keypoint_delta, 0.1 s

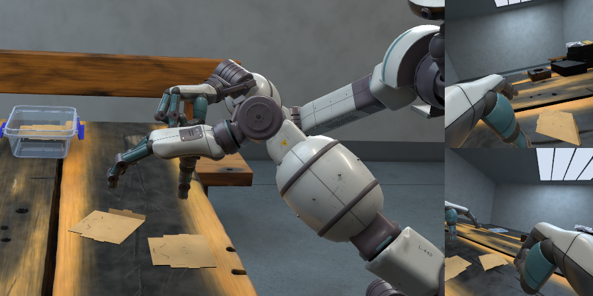R -82 443 1496, -24 77 -59, -82 -48 -31, 0, tips 30 55 100, 26 59 153, 9 55 93. L -101 445 1167, -40 87 28, 89 30 34, 119, tips 21 14 152, 30 -130 154, 6 -130 154. Camera 1373, 2 30 95, 100 -8 0

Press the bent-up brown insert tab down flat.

R479516444491505511496503506t500500500i500499500m500500500 L446505541521513458508505520i500500500m500500500
